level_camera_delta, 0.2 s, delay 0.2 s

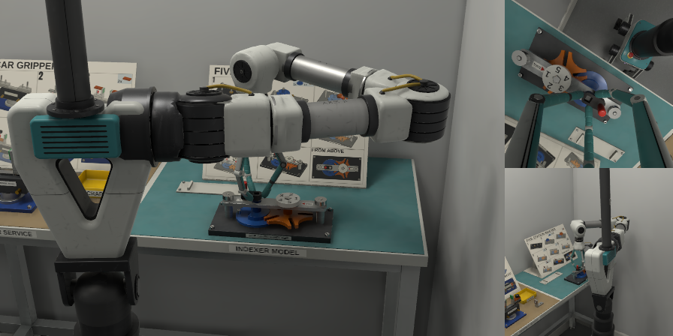R -5 686 1312, 0 100 0, -99 0 12, 24, tips 0 -18 199, 17 10 199, -16 9 200. Base. Camera 766, -1 43 90, 100 2 0

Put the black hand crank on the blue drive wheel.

R501508501500504500485t500504499i492497498m509497497 B500500500
